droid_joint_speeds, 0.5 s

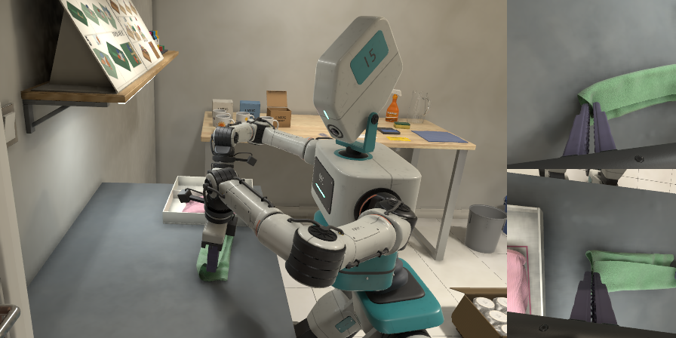R joints 96 45 -82 114 102 -82 -101, 417 -102 47, 5 29 -96, 16 94 29, 3. L joints 103 46 -92 110 104 -78 53, 438 119 43, 6 -28 -96, -19 -95 26, 8. Torso joints 193. Base. Camera 451 1064 632, -10 -94 -33, -99 9 5

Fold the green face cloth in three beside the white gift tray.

[-0.05, 0.01, -0.02, 0.02, -0.05, 0.04, 0.00, 0.97, -0.05, -0.03, -0.04, -0.02, -0.05, 0.00, 0.03, 0.96, 0.000, 0.000, 0.000, 0.000]
